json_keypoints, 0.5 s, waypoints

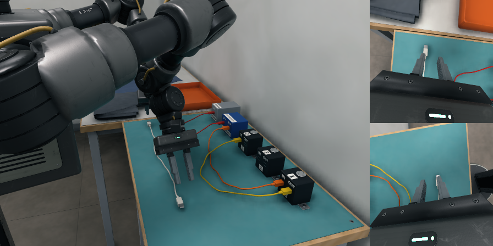R 381 -108 79, -5 -54 -84, -100 9 0, 28. L 487 358 79, 18 51 -84, 94 -34 0, 31. Base. Camera 97 -634 522, 43 79 -43, 88 -48 0
{"right": {"points": [387.3, -42.5, 179.9, 405.1, -109.9, 79.3, 357.6, -105.6, 79.4]}, "left": {"points": [464.8, 296.4, 179.6, 510.6, 349.6, 79.0, 462.8, 366.6, 79.1]}, "base": [0.0, 0.0, 0.000]}

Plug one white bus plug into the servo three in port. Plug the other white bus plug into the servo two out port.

{"right": {"points": [380.9, -35.3, 162.1, 392.4, -104.5, 61.5, 342.7, -94.3, 61.5]}, "left": {"points": [459.9, 314.4, 162.0, 498.7, 372.6, 61.3, 449.3, 383.8, 61.5]}, "base": [-0.1, 0.0, 0.000]}
